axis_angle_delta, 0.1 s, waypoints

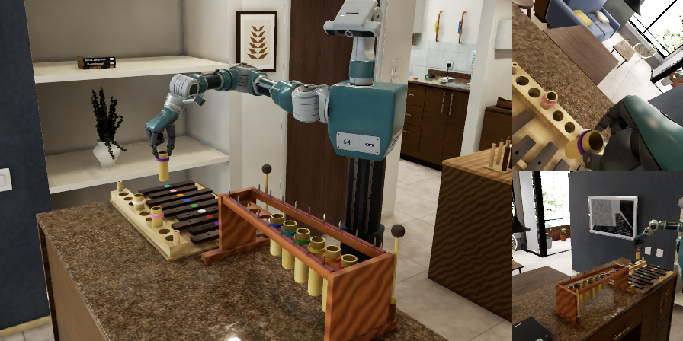R 355 -532 221, 0 -1 -100, 96 -30 0, 16, tips 15 25 124, 15 67 125, 7 45 62, -10 42 56, -22 42 51. Base. Camera 1519 431 663, -83 -45 -32, -48 88 1

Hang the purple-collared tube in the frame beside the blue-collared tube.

position: 2.5 5.9 2.0; rotation: 0.51 0.41 0.76 0.6; gripper: 0.1; thumb: 0.1 1.2 -0.3; index: 0.2 -1.2 -0.3; middle: 0.0 0.0 0.0; ring: 0.0 0.0 0.0; little: 0.0 0.0 0.0
base: 0.0 0.0 0.0
